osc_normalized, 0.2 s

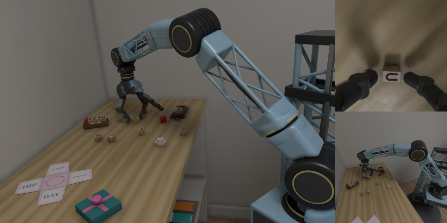R 151 -790 34, -4 0 -100, -98 21 4, 39, tips 0 -33 176, 30 124 157, 0 30 178, -30 125 157. Base. Camera 706 290 496, -53 -77 -35, -80 59 -9

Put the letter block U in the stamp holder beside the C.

[0.000, -0.001, -0.008, 0.000, 0.000, 0.000, 0.61, 0.000, 0.019, 0.000, 0.000, 0.000, 0.000, 0.000, -0.019, 0.000, 0.000, 0.000, 0.000, 0.000, 0.000, 0.000]
